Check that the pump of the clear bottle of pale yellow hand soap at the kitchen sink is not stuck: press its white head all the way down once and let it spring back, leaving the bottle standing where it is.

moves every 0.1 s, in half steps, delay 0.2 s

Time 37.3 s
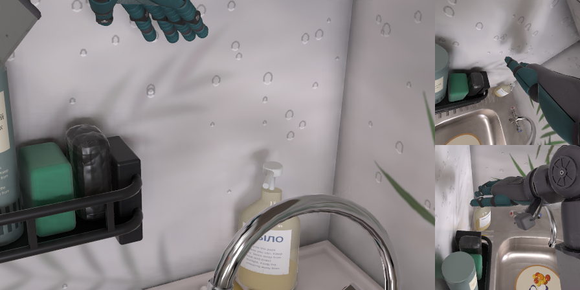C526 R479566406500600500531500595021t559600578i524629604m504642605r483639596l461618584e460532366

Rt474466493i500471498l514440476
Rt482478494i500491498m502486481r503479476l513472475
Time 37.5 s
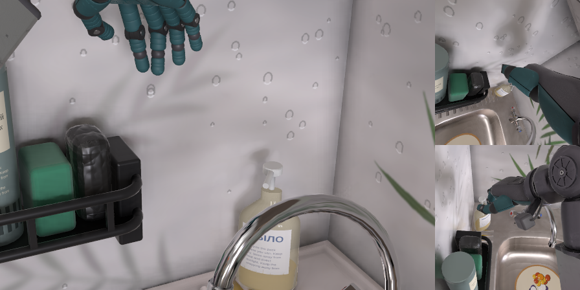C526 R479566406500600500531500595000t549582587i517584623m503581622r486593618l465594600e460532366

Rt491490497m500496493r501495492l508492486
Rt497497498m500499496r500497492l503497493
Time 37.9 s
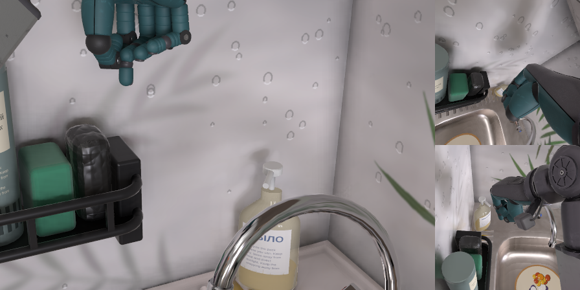C526 R479566406500600500531500595000t523547581i517554621m506537589r491533584l480533575e460532366

R519530517512512501500i500496499l500500498
R527536523516518501500
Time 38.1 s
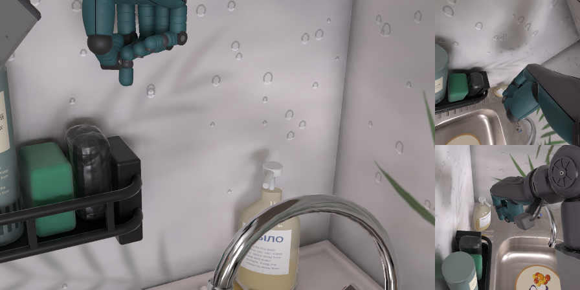C526 R479567407500600501533499594000t522546580i517552620m506537587r491532579l481533572e460534366

R537538530520522501500
R544538536522526501500
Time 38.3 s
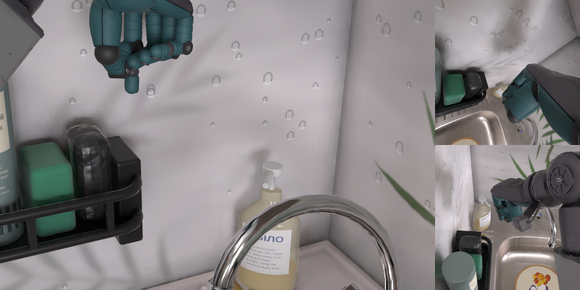C526 R482570409500600506538494592000t522545580i518550619m506537587r491532578l480532571e461539366

R550538541522526501500
R550536543522526499500
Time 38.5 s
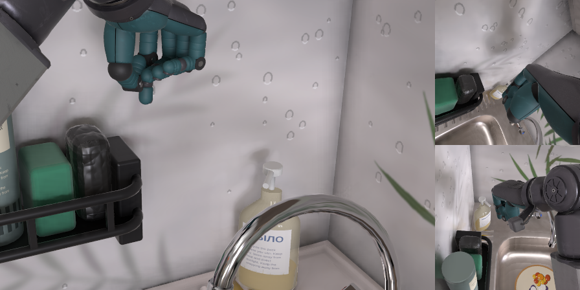C526 R486574412500599513546488588000t522545580i518550619m506537587r491532578l480532571e463545367

R552532543522526499500
R552532545522524499500
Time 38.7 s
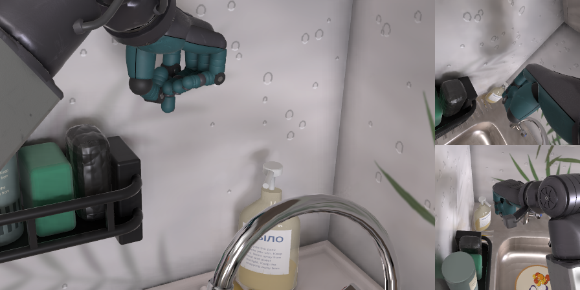C526 R491578417501598521554482582000t522545580i518550619m506537587r491532578l480532570e465551368

R552530545522524499500
R552530545520524499500
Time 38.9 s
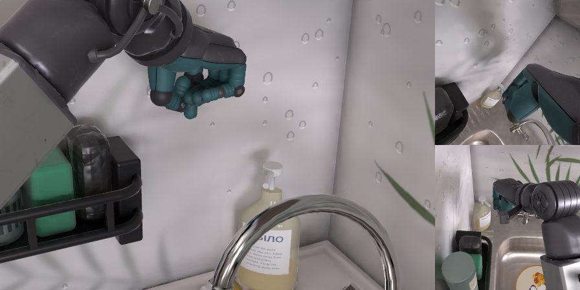C526 R497581421503596528562476575000t522545580i518550619m506537587r491532578l480532570e467556371

R552530545520522501500
R554532545520522501500
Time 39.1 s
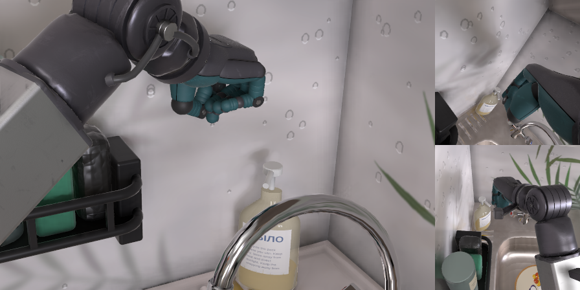C526 R503584426506593535568470567000t522545580i518550619m506537587r491532578l480532570e469561374

R548530540518520499500
R540526534516518499500
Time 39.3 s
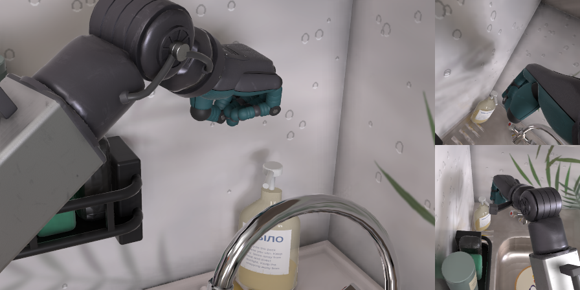C526 R509588431508591541573466559000t522545580i518550619m506537587r491532578l480532570e472566378

R533522528512514499500
R523516521508510498500
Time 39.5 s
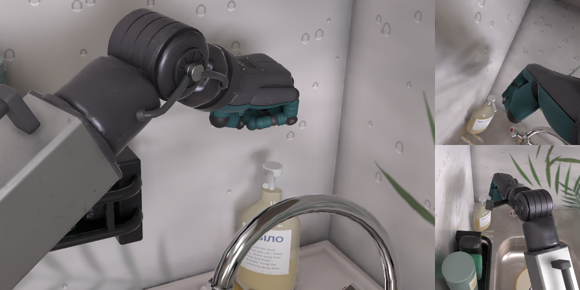C526 R514591435512588546577463552000t522545580i518550619m506537587r491532578l480532570e473571381

R513510513504506500500
R506504506
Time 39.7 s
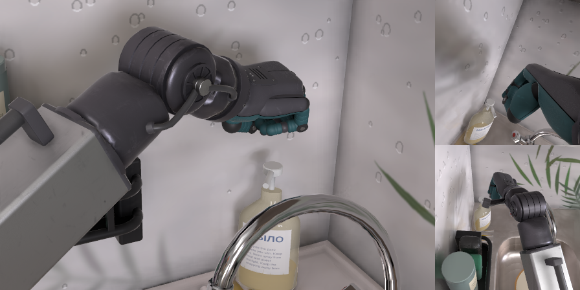C526 R517593438514586549579461547000t522545580i518550619m506537587r491532578l480532570e474573383

hold
hold
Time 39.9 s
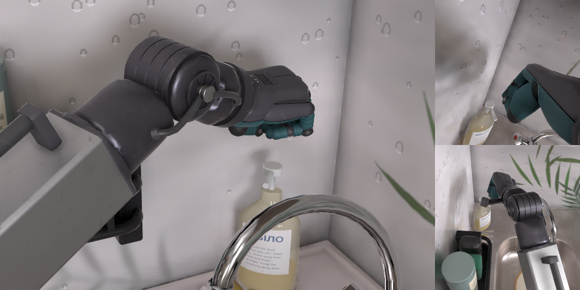C526 R518594439514586550580460545000t522545580i518550619m506537587r491532578l480532570e475574384

R500502502
R501510514
R505522526500502502500
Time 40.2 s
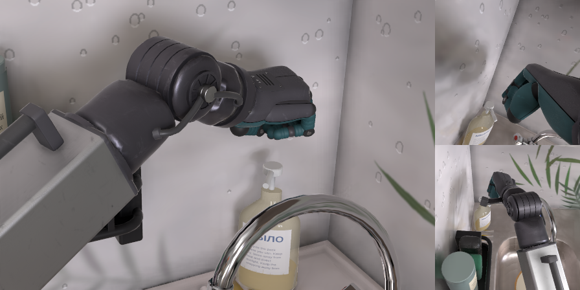C526 R518594439515586550580460545000t522545580i518550619m506537587r491532578l480532570e475574384

R504536532498502504500
R504546530496500504500
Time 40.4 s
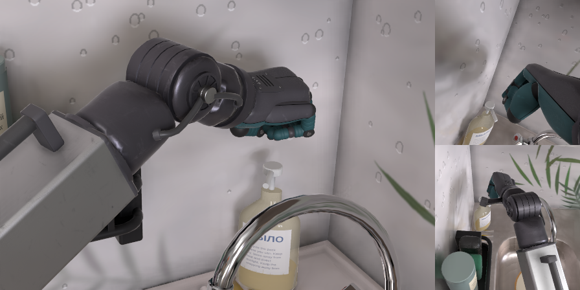C526 R518595441515586550580460545000t522545580i518550619m506537587r491532578l480532570e475576386

R503548522
R501542510498500502500
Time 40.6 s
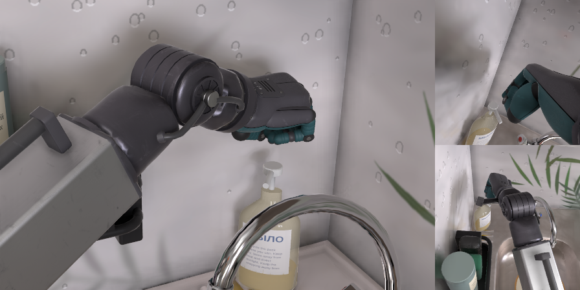C526 R519599444513586549581462545000t522545580i518550619m506537587r491532578l480532570e476579390

R502536504
R502526500
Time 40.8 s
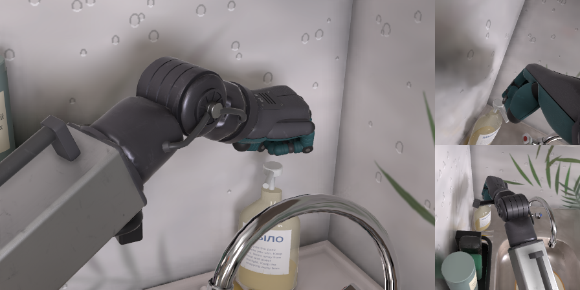C526 R519604446513587548581463545000t522545580i518550619m506537587r491532578l480532570e476583391

R500524500
R500524500
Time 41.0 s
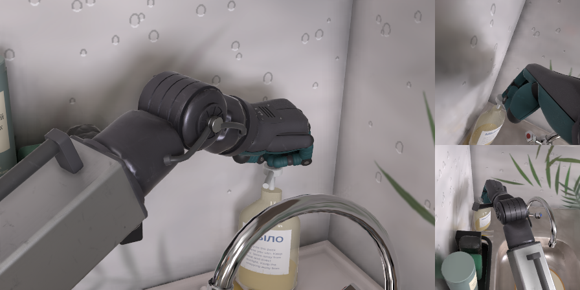C526 R519608447512587548581464545000t522545580i518550619m506537587r491532578l480532570e476586391

R500524502i500499500
R502524502
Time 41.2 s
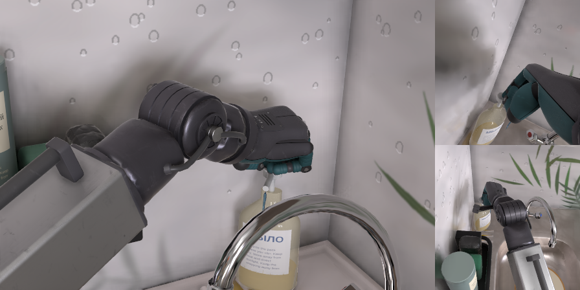C526 R519610446513587548581463545000t522545580i518551620m506537587r491532578l480532570e476587391

R502522502
R502524502i500498499
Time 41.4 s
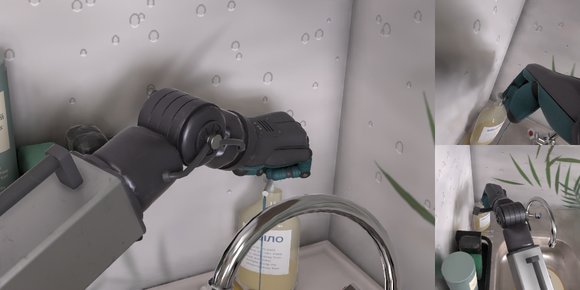C526 R519611446513587548581463545000t522545580i517551620m506537587r491532578l480532570e476589391

Ri500497499
hold
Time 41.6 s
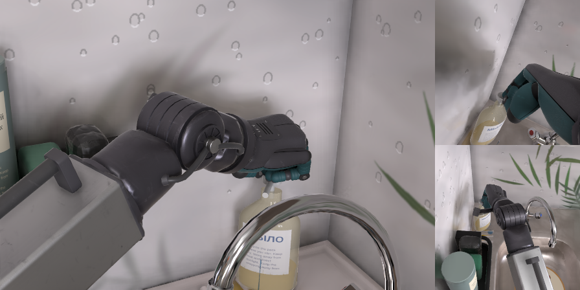C526 R519611446513586548581462545000t522545580i517552620m506537587r491532578l480532570e476589390

R506524504i501494498
Ri501495498
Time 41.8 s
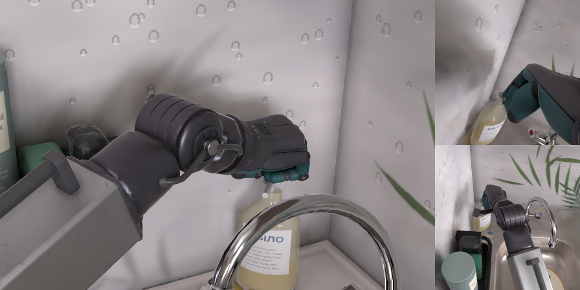C526 R519611446513586549581462545000t522545580i517553620m506537587r491532578l480532570e476589390

Ri501494498
Ri500495498
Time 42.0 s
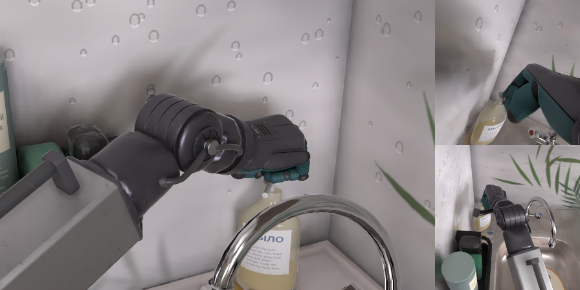C526 R519611446513586549581462545000t522545580i517553620m506537587r491532578l480532570e476589390

R504516504i500496499
R504504504
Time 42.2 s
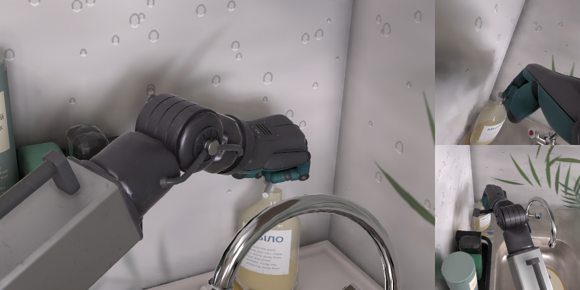C526 R519611446514586549581462545000t522545580i518552620m506537587r491532578l480532570e476589390

R504492504i501495499
R502478502i501494498
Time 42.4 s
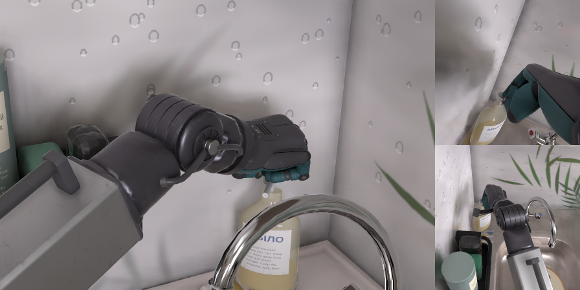C526 R519611446513587548581463545000t522545580i517552620m506537587r491532578l480532570e476589391

R500470498i501494498
R496462492
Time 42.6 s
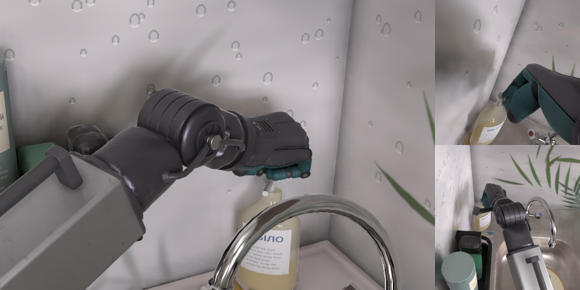C526 R519609446513587548581463545000t522545580i518550619m506537587r491532578l480532570e476586391

R491452480i500499500
R486444465i500502501
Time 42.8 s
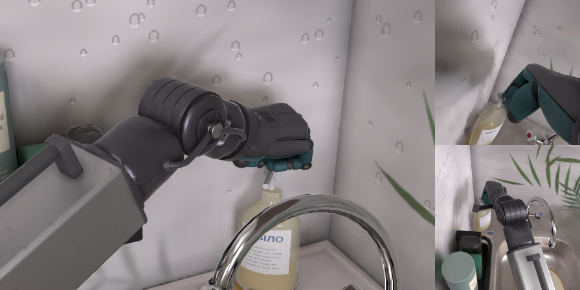C526 R519606446512587547581464545000t522545580i518547618m506537587r491532578l480532570e476582390

R479448449
R473452437
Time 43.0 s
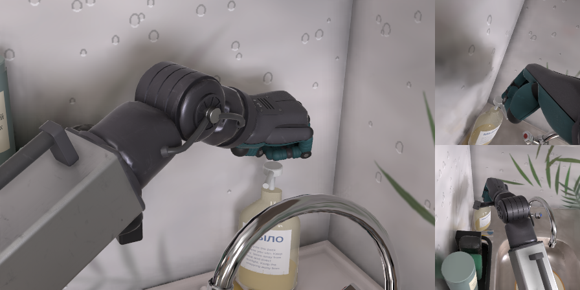C526 R518602444513587548581464545000t522545580i518547618m506537587r491532578l480532570e476580389

R470462428i500501500
R470470426
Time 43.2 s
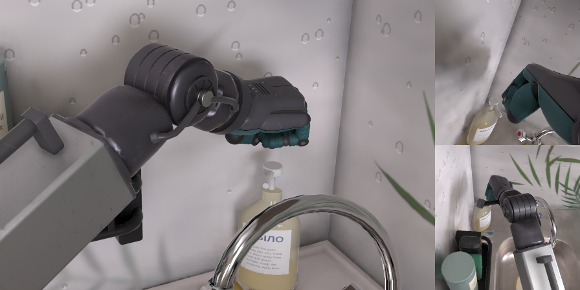C526 R515595437513587548581464545000t522545580i518549619m506537587r491532578l480532570e472573381

R473478433
R475484441
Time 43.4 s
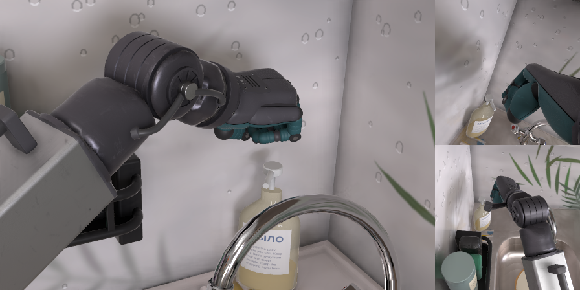C526 R512591429513587548581463545000t522545580i518550619m506537587r491532578l480532570e468570373

R480488455
R486494465
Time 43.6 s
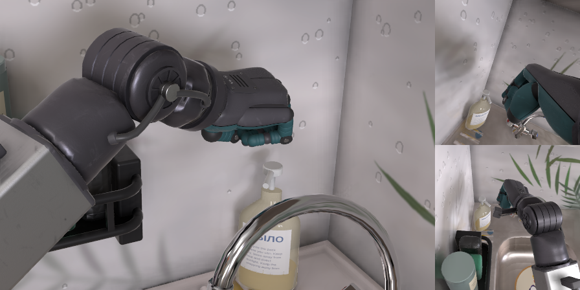C526 R509589422513587548581463545000t522545580i518550619m506537587r491532578l480532570e466569367

R493498482
hold
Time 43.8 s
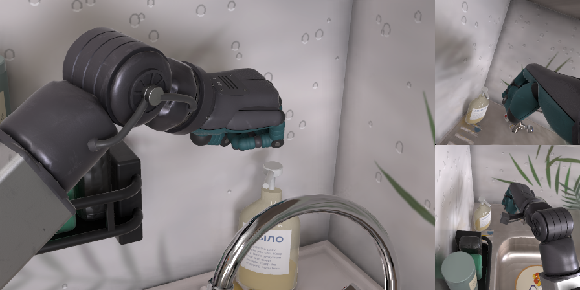C526 R507588417513587548581463545000t522545580i518550619m506537587r491532578l480532570e464569363

hold
hold
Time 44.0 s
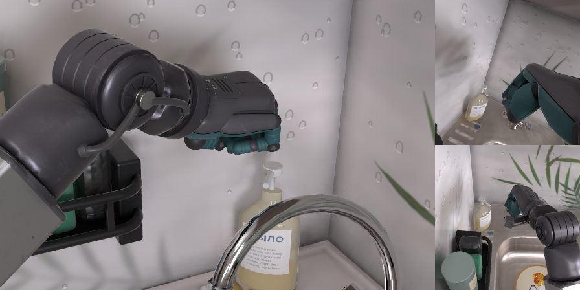C526 R506587415513587548581463545000t522545580i518550619m506537587r491532578l480532570e464568362

hold
hold
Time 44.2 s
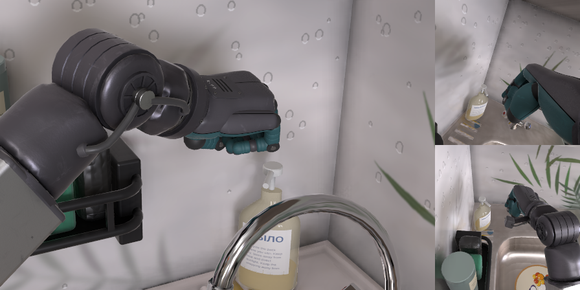C526 R506587415512587548581464545000t522545580i518550619m506537587r491532578l480532570e464568362

R502500504
hold
